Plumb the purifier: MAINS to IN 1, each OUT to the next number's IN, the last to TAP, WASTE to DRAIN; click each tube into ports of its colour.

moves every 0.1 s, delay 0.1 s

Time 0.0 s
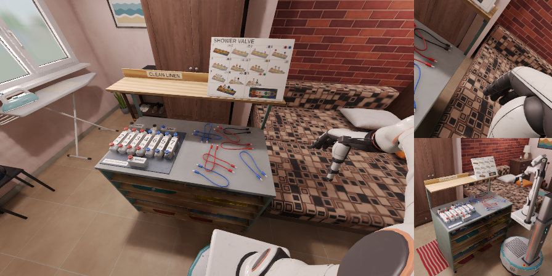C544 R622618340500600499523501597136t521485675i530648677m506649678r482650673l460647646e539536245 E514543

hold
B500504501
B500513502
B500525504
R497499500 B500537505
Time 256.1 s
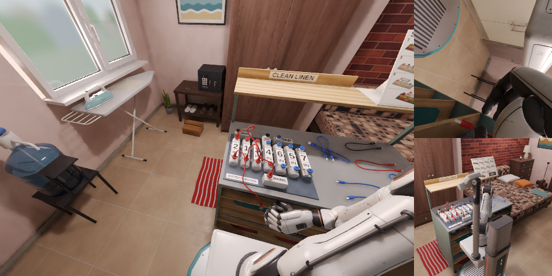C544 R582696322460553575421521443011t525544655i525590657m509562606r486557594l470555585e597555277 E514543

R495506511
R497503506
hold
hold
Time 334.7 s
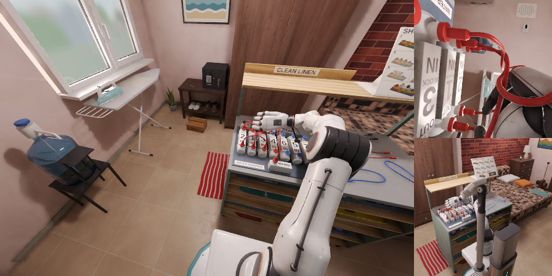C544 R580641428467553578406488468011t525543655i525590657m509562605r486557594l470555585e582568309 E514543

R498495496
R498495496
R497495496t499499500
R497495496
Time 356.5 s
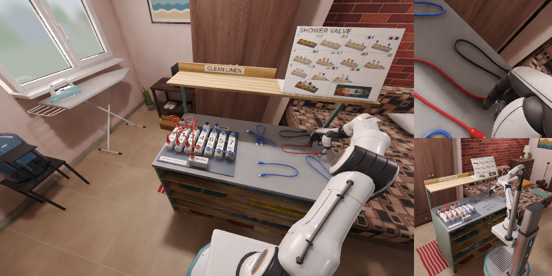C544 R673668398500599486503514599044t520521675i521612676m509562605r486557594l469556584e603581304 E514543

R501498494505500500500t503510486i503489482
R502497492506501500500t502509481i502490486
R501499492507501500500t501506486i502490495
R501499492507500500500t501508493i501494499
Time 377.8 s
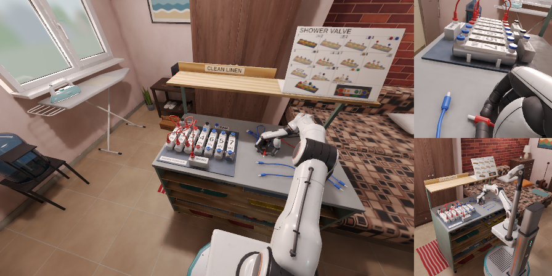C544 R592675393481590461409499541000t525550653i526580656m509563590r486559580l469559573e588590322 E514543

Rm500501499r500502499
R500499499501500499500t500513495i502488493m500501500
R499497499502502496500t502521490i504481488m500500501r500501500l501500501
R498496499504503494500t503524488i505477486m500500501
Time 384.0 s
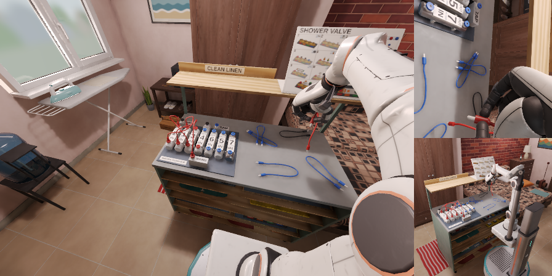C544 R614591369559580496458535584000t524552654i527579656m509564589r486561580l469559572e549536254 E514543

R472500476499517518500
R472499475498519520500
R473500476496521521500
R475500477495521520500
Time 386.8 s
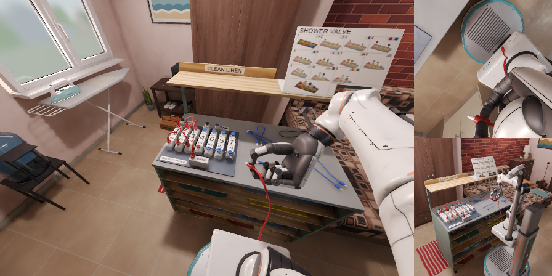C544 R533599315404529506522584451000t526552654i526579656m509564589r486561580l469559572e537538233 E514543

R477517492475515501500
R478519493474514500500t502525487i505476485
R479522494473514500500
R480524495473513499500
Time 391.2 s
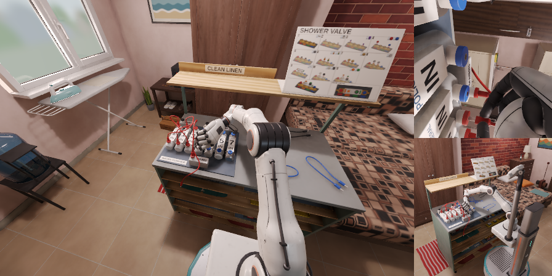C544 R487649393416553511482492402000t523552654i526579656m509564589r486561580l469559572e546573323 E514543

hold
hold
hold
hold
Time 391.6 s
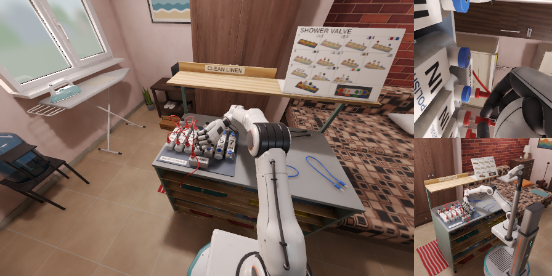C544 R487649393416553511482492402000t522552655i526579656m509564589r486561580l469559572e546573323 E514543

R502502498t506525486i505477486
R503503498t506524487i505478487
Rt506523488
Rt506522488i504479488
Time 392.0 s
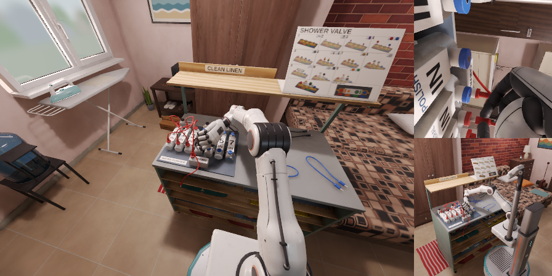C544 R487649393416552512482492402000t522552655i526579656m509564589r486561580l469559572e546573324 E514543

hold
Ri504480488
Rt506521489i503480489
Rt506519490i503482490
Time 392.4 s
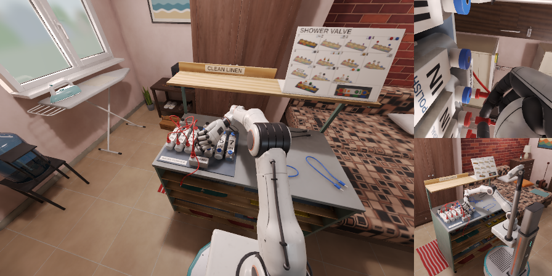C544 R487649393416553512482492402000t522552655i527579656m509564589r486561580l469559572e546573324 E514543

R501502498t506518491i503483491
R500503498i503484491
R500504498t505517492i503484492
hold
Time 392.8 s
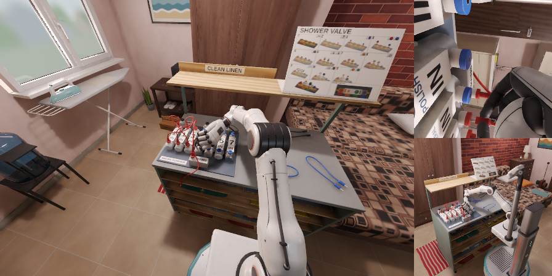C544 R487649393416553512481492402000t522552655i526579656m509564589r486561580l469559572e546573324 E514543

R500505498t505516492i503485492
hold
hold
hold
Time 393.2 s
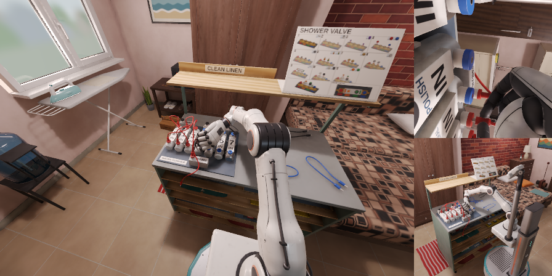C544 R487650393416553512482492402000t522551655i526579657m509564589r486561580l469559572e546573324 E514543

R500503498
R500504498t507524487i505478487m500500501l501500501
R500507498t508531482i506472481
R500511498t508531481
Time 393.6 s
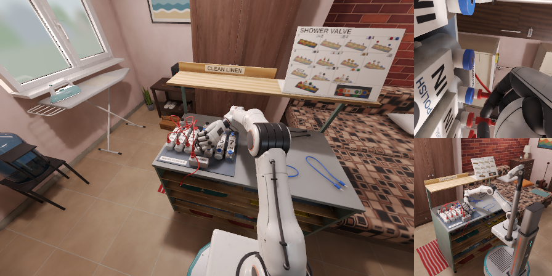C544 R487651393416552512481492402000t522552654i526579656m509564590r486561580l469559573e546574324 E514543

R500513498i507471480m500500499
R500514498t508531482l500500499
R500515498
R500515498
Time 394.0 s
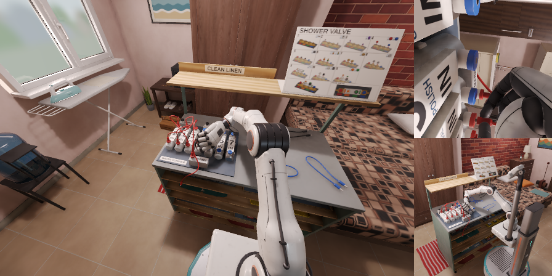C544 R487652393416552512481492402000t519552654i526579657m509564589r486561580l469559572e546574325 E514543

hold
hold
R500507497
R500503497
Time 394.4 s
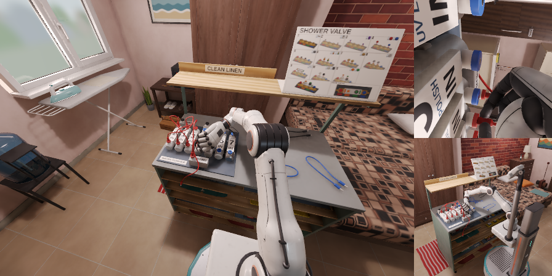C544 R487653393416552512481492402000t519552654i526579657m509564589r486561580l469559572e546575325 E514543

R500499497
R499497497
R500497497
R500497498
hold
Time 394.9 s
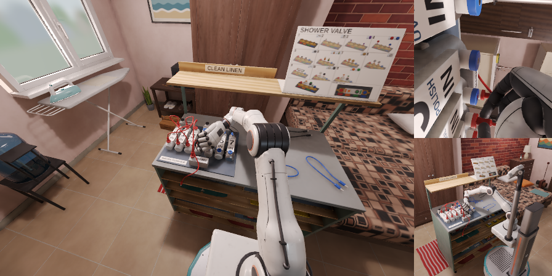C544 R487652392416553511482492402000t520552654i526578657m509564589r486561580l469559572e546574324 E514543

hold
Rt504517492i503484491
Rt499500500i500499500
Rt500499500i500501500
Rt500499500i500502500
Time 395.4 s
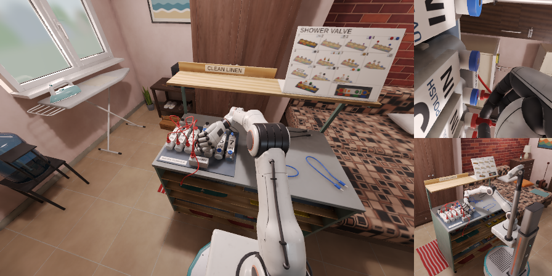C544 R487652392416553511482492402001t520550655i526579657m509564589r486561580l469559572e546574324 E514543

Rt501499499i500502499
Rt500498499i499503500
Rt502492500i499511500m500499506r500500504l501498505
R500499498t503487502i499513500m500499508r500498505l500498504
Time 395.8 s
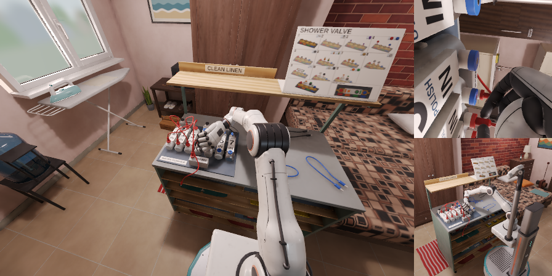C544 R487652392416553511482492402004t520548654i526582657m509564589r486561580l469559572e546574324 E514543

Rt503491500i499509499m500499508r500497510l501498508
Rt502498500i499503500m499500509
Rt501503499m499500508r499500505l501500503
Rm500500506r500500503l500500502
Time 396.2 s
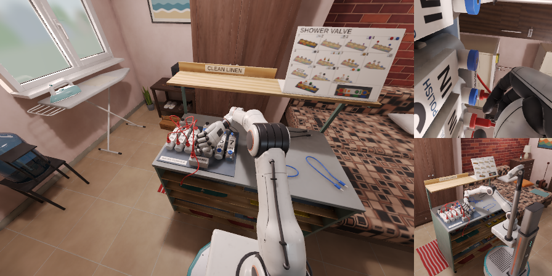C544 R487652392416553511482492402018t524538655i524593656m509562601r486558590l469556580e546574324 E514543

R503498499r500500503l500500502
R508495498l500500502
R513491497m500500501r500499502l501500502
R518487496
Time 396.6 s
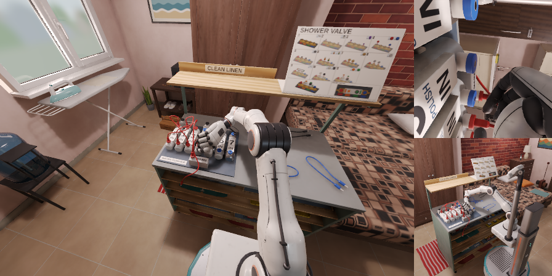C544 R489651392416553511482492402016t524541655i524593657m509562605r486558593l469556583e547573324 E514543

R522486496l501499501
R523486496l500499501
R521486496
R521485496
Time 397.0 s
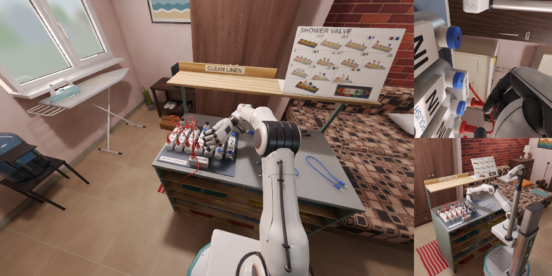C544 R498645391416553512481492402015t524541655i524593657m509562605r486557594l470555584e550570321 E514543

R522486496
R523486496
R517489497
R508494498
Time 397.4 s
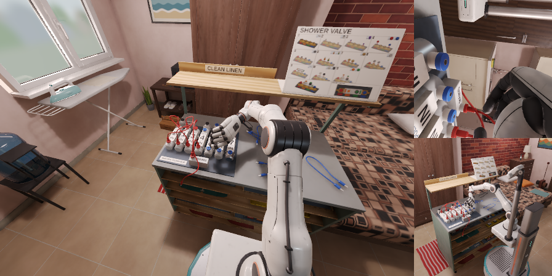C544 R508639390416553512481492402015t524541655i524593657m509562605r486557594l469555584e555568319 E514543

hold
hold
R497497487
R495494475
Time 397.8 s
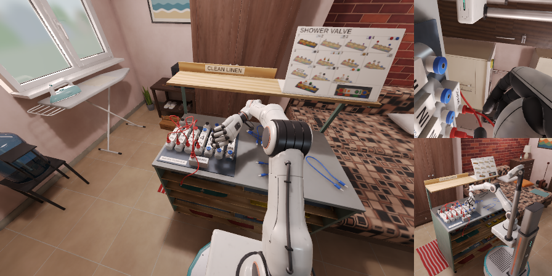C544 R508639388416553511482492402016t524541655i524593657m509562605r486557594l469555584e555566317 E514543

R492490463
R490489456
R489488450
R489487448
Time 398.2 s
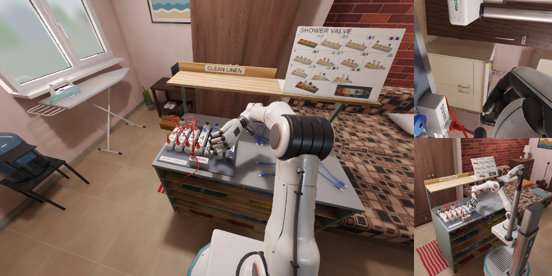C544 R504635373416552513481493402016t524541655i524593657m509562605r486557594l469555584e553556308 E514543

R489487449
R489488451
R491491459
R493492468
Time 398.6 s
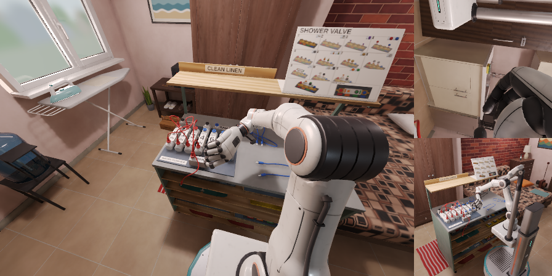C544 R499630352416553513480493402016t524541655i524593657m509562605r486557594l469555584e551544290 E514543

R497495482
R499498493
hold
hold
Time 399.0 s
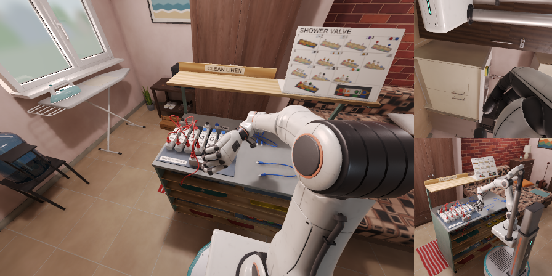C544 R498629346416553512481492402016t524541655i524593657m509562605r486557594l469555584e550541282 E514543

hold
B499506500
B497516500
B494528500
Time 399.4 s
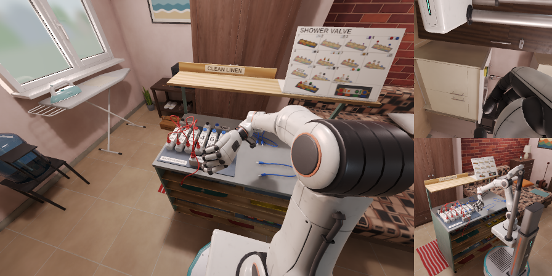C544 R498629346416552511482492402016t524541655i524593657m509562605r486557594l469555584e549541283 E513543

B492539500
B491547500
B490554499
B488560499
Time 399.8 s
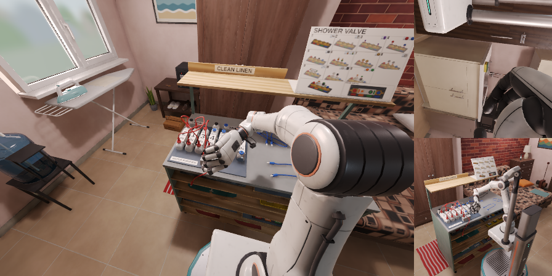C544 R498629346416552511482492402016t524541655i524593657m509562605r486557594l469555584e549541283 E514543

B487564500
B487564500
B487564500
B488562499
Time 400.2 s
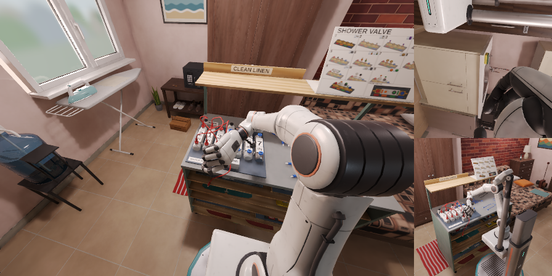C544 R498629346416553511482492402016t524541655i524593657m509562605r486557594l469555584e550541283 E514543

B489557499
B490549500
B492540500
B494531500
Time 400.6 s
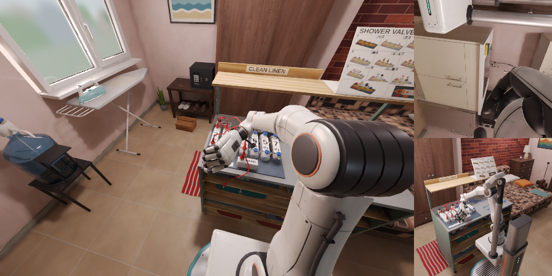C544 R498629346416553511482492402016t524541655i524593657m509562605r486557594l469555584e550541283 E514543

B496520500
B498509500
hold
hold
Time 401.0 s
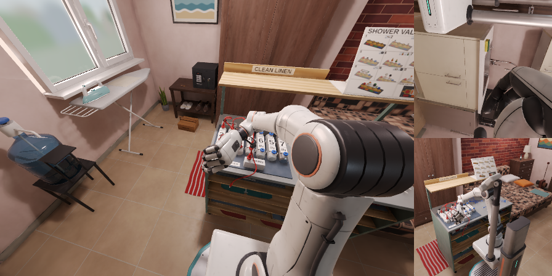C544 R498629346416553511482492402016t524541655i524593657m509562605r486557594l469555584e550541283 E514543

hold
hold
hold
R501499499
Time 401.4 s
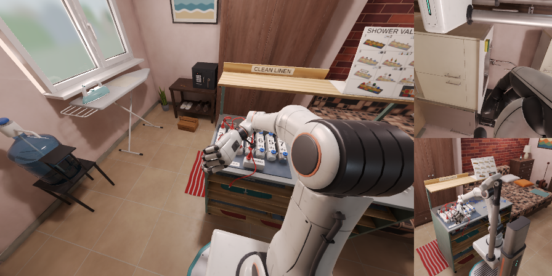C544 R498629346416553511482492402016t524541655i524593657m509562605r486557594l469555584e550541283 E514543

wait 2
R510505497500502500500
R521512495501505501500
R533519493501509502500
R540524491501512502500
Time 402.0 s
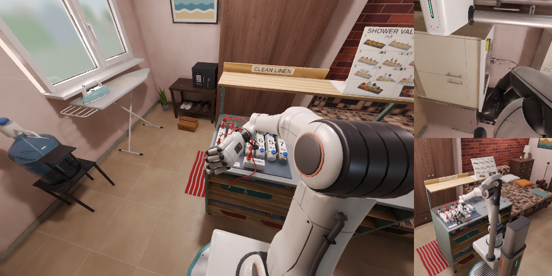C544 R504632345416551516477492403016t524541655i524593657m509562605r486557594l469555584e552541281 E514543

R546528490502515503500
R548530490503518503500
R548530489502519503500
R546529489502520503500
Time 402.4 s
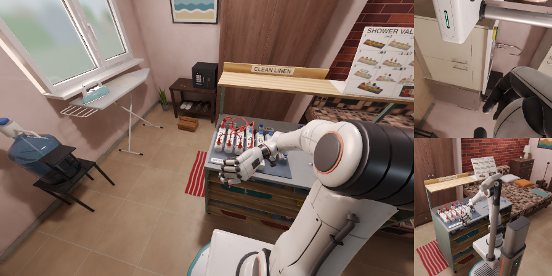C544 R521643343419547534458493410016t524541655i524593657m509562605r486557594l469555584e558541280 E514543

R546529490502521503500
R546529490502522502500
R546529490502522502500
R545529490502522503500
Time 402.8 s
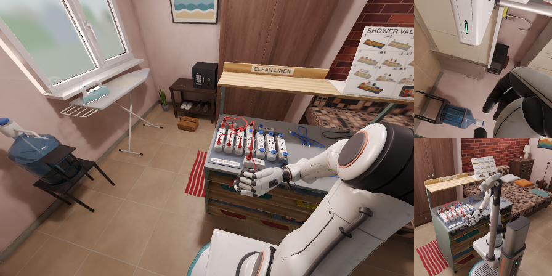C544 R541655340430540559433492426016t524541655i524593657m509562605r486557594l469555584e570543280 E514543

R546530490502521503500
R545530491501520502500
R546530492501519502500
R546530493501518502500
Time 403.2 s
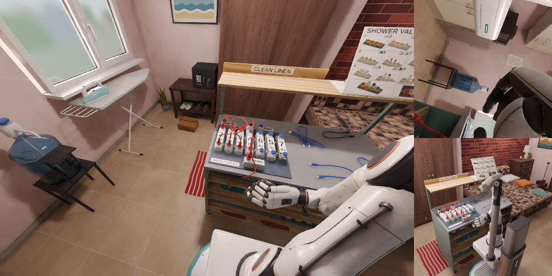C544 R561667337450534579414489450016t524541655i524593657m509562605r486557594l469555584e587550280 E514543

R541528495501515501500
R533525499500511500500
R516518509500507500500
R501510517
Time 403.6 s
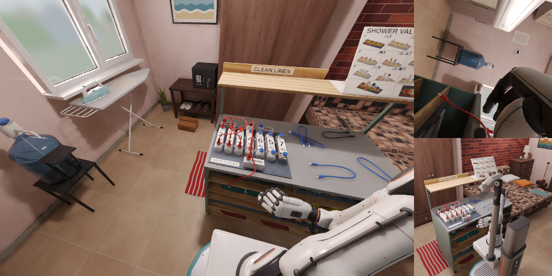C544 R580680336467530590406487470016t524541655i524593657m509562605r486557594l469555584e605562278 E514543

R496504513499502499500
R498501505
hold
hold
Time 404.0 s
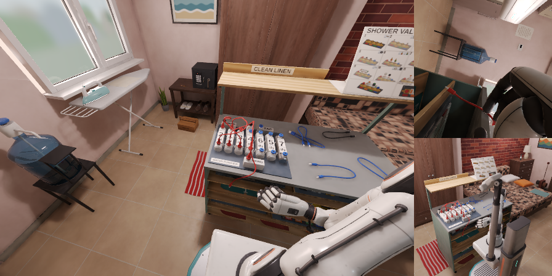C544 R580682341470530590405487472016t524541655i524593657m509562605r486557594l469555584e604563280 E514543

hold
hold
R499499500
hold
R499500501
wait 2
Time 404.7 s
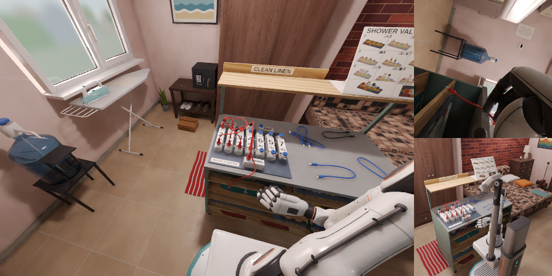C544 R579682341470531590405487472016t524541655i524593657m509562605r486557594l469555584e604563280 E514543

R499499499
R497497500i500499500
R494494501t501503499i501496498m500500499r500501498l501500499
R486498503498499501500t500502500i500497500m500500501r500501500l501500500
R475509506497499503500t500502499i500497499m499500500
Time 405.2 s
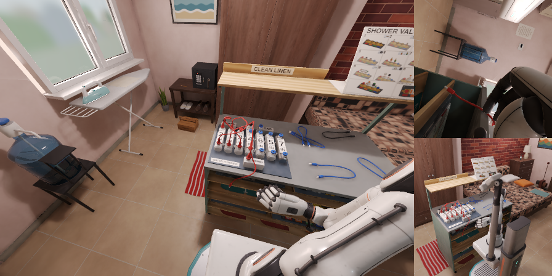C544 R578681341470531590405487472015t524541654i524592656m509562605r486557594l470555584e603562280 E514543

R466519509496499504500t501505498i501495498m500500497r500500497l500501498
R461525510495499505500t500499500i500499500m500500501r500499500l500500501
R459527510494499505500t500502500i500497500m500500499r500500499l500500499
R459527510494499505500t500498502i500502502m500500502r500500502l500500502
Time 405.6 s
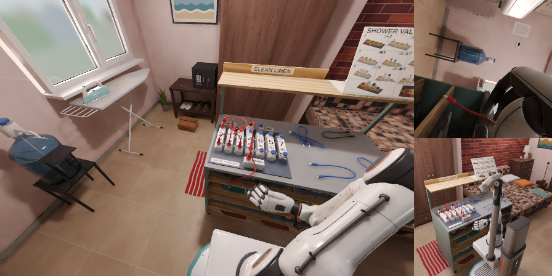C544 R563689345466535587406479472009t525544653i525589656m509561604r486557592l470556584e602568293 E514543

R463524510494499505500t500500501i500501501l500500501
R468521510495499504500
R476517511497500503500
R484512513
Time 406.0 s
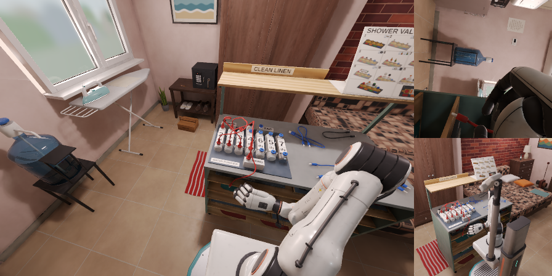C544 R548700350463539584408471473010t525544655i525590657m509561605r486557594l470556585e599577305 E514543

R491508514499500501500
R494506513
R496504508
hold
